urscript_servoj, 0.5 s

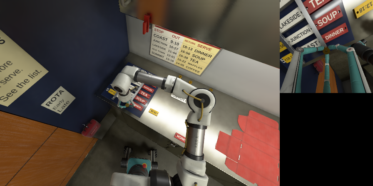R joints 130 8 -106 86 -61 81 66, 500 122 46, 0 0 -100, -99 -12 0, 19, tips 0 -15 198, 14 5 199, -14 11 199. Torso joints 200. Base. Camera 217 2 818, 45 5 -89, 10 -99 0
servoj([2.2622, 0.1334, -1.8543, 1.5056, -1.0701, 1.4185, 1.1464])
rq_move(227)
set_thumb([0.000, -0.015, 0.198])
set_index([0.014, 0.005, 0.199])
set_middle([-0.014, 0.011, 0.199])
set_torso([0.200])
set_base([0.000, 0.000, 0.0000])

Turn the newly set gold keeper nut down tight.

servoj([2.2636, 0.1298, -1.8556, 1.5037, -1.0679, 1.4153, 1.1613])
rq_move(255)
set_thumb([0.001, -0.009, 0.195])
set_index([0.003, 0.004, 0.195])
set_middle([-0.005, 0.003, 0.195])
set_base([0.000, 0.000, 0.0001])
